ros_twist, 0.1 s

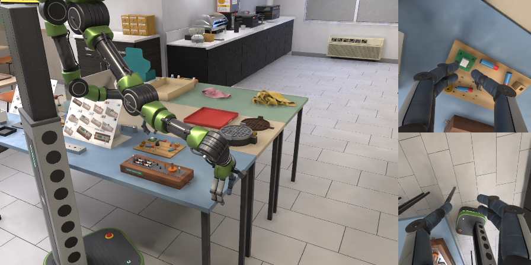R 281 -783 200, 0 0 -100, -95 -31 0, 46, tips 0 -32 145, 12 31 147, -12 31 147. L 502 148 71, 0 0 -100, 71 -70 0, 23, tips 0 21 146, 12 -19 147, -12 -19 147. Base. Camera -400 -1577 902, 54 74 -40, 80 -59 -2

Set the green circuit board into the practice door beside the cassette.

right_twist: {linear: {x: 0.000, y: 0.000, z: 0.000}, angular: {x: 0.00, y: 0.00, z: 0.00}}
right_gripper: {position: 0.046}
right_thumb: {thumb_x: 0.000, thumb_y: 0.000, thumb_z: 0.000}
right_index: {index_x: 0.000, index_y: 0.000, index_z: 0.000}
right_middle: {middle_x: 0.000, middle_y: 0.000, middle_z: 0.000}
left_twist: {linear: {x: -0.005, y: 0.006, z: -0.079}, angular: {x: -0.10, y: -0.05, z: -0.09}}
left_gripper: {position: 0.023}
left_thumb: {thumb_x: 0.000, thumb_y: 0.000, thumb_z: 0.000}
left_index: {index_x: 0.000, index_y: 0.000, index_z: 0.000}
left_middle: {middle_x: 0.000, middle_y: 0.000, middle_z: 0.000}
cmd_vel: {linear: {x: 0.000, y: 0.000}, angular: {z: 0.00}}
